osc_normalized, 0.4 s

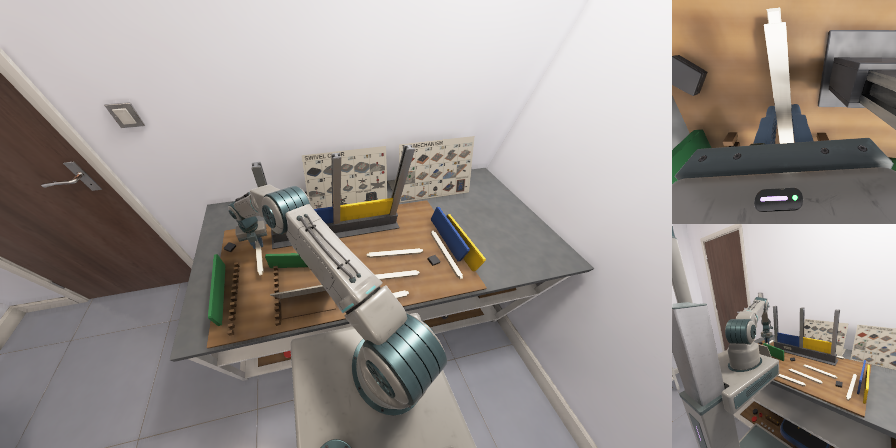R 625 356 56, 0 0 -100, 9 -100 0, 19. Base. Head -11 49. Camera 0 135 854, 64 -13 -76, -20 -98 0

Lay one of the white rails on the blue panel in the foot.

[-0.055, 0.052, 0.506, 0.000, -0.004, 0.196, 1.00, 0.000, 0.000, 0.000, 0.000, 0.000]
